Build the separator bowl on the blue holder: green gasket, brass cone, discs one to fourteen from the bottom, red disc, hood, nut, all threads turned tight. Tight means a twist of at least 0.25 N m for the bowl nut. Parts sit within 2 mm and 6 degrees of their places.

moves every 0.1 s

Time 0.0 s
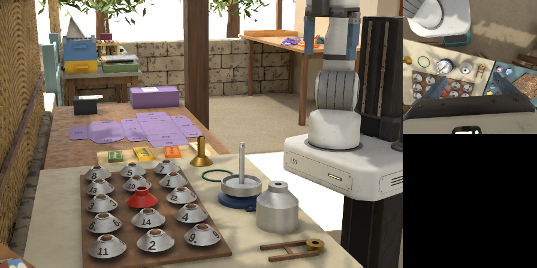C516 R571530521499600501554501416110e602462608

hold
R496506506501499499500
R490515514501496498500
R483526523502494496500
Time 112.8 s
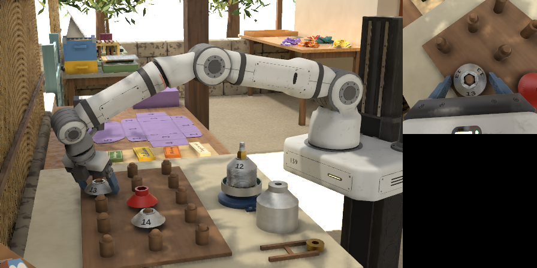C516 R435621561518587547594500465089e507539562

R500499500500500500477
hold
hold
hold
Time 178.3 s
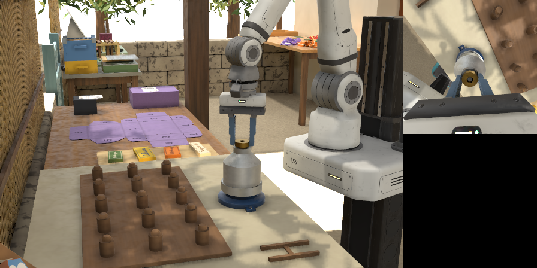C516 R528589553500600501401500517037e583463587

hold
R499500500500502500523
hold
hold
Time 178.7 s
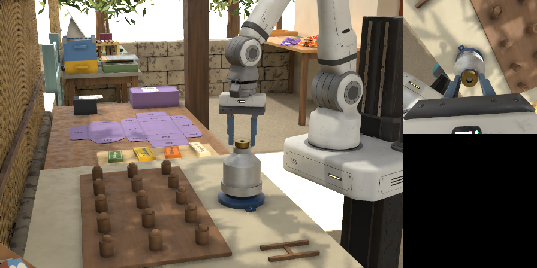C516 R528589553500600501402500518048e583463587

hold
hold
hold
R500494500500500500540
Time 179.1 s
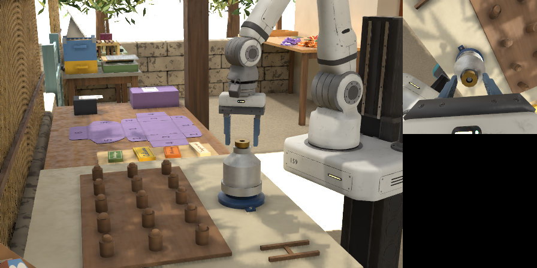C516 R528589553500600501402500519064e583463587

R501483500500500500540
R501470500500500500540
R500460500500500500532
R500458500
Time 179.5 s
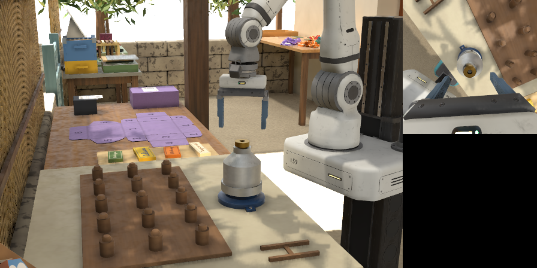C516 R528575553500600501402500519100e590462592

R500462500
R500472500
R500482500
R500490500
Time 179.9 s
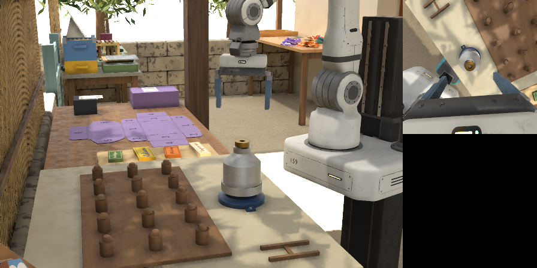C516 R528564554500600501402500519110e597461596

hold
hold
hold
hold
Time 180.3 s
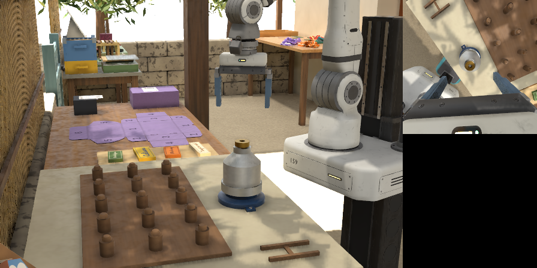C516 R528564554500600501402500519110e598461596

hold
hold
hold
hold
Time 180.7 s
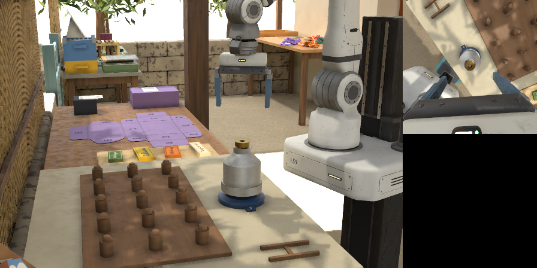C516 R528564554500600501402500519110e598461596

done
